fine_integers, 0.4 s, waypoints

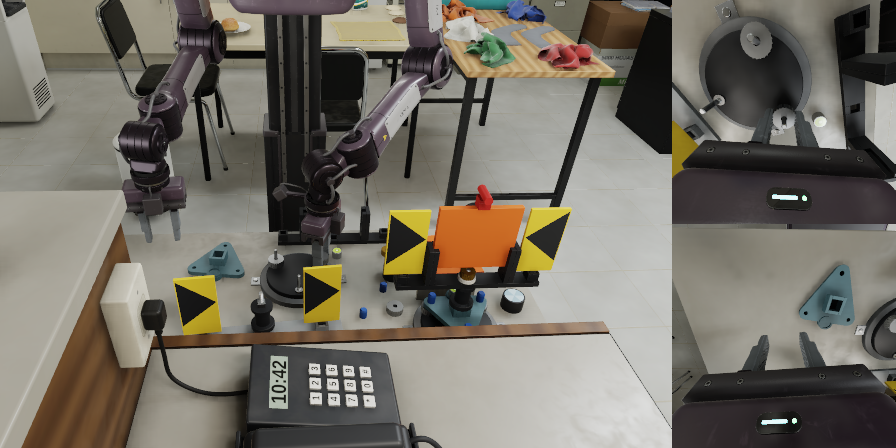R 310 -269 112, 0 0 -100, -10 100 0, 44. L 309 50 45, 0 0 -100, -92 39 0, 30. Base. Camera 1193 -2 764, -81 7 -58, 7 100 3
31020,-26905,11188,1515,-31356,-34,4372,30870,5004,4539,17341,-26159,-17,2974,0,0,0

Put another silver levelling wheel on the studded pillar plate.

31110,-26920,11171,1515,-31346,-17,4371,30842,4928,4186,12943,-28578,-49,17,-10,2,-3
